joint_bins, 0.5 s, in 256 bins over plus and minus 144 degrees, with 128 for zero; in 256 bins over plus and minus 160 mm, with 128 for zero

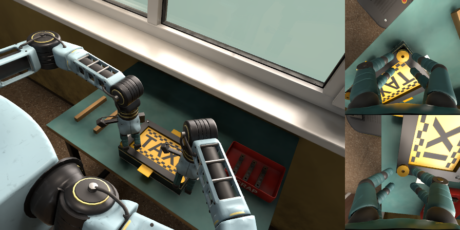R joints 66 85 -65 132 -91 92 -144, 350 -309 81, -1 0 -100, 98 18 -1, 35, tips 18 -25 131, 19 25 131, -19 25 131, -19 -26 131. L joints 90 4 -90 97 -90 90 144, 359 -81 79, 0 0 -100, 64 77 0, 35, tips 18 26 131, 19 -25 131, -19 -25 131, -19 25 131. Torso joints 574. Base. Camera -11 -420 731, 62 32 -72, 55 -83 10

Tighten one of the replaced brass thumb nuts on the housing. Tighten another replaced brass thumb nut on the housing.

127 127 129 127 128 128 116 79 128 128 128 128 128 128 128 128 128 128 128 128 128 129 128 128 128 128 140 79 128 128 128 128 128 128 128 128 128 128 128 128 128 128 128 128
